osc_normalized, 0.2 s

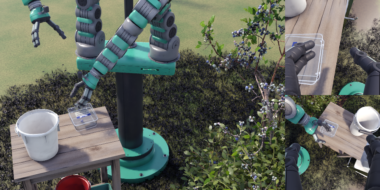R 501 -273 364, 45 46 -77, 82 -56 14, 126, tips 0 -75 146, 12 74 147, -12 74 147. L 564 -169 85, 40 -58 -71, -83 -57 0, 69, tips 0 44 146, 12 -43 147, -12 -43 146. Camera 1993 322 1149, -81 -10 -58, -12 99 0

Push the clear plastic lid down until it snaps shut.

[0.000, 0.000, 0.000, 0.000, 0.000, 0.000, -1.00, 0.000, 0.000, 0.000, 0.000, 0.000, 0.000, 0.000, 0.000, 0.000, -0.014, -0.005, -0.077, 0.000, 0.000, 0.000, -0.11, 0.000, 0.000, 0.000, 0.000, 0.000, 0.000, 0.000, 0.000, 0.000]
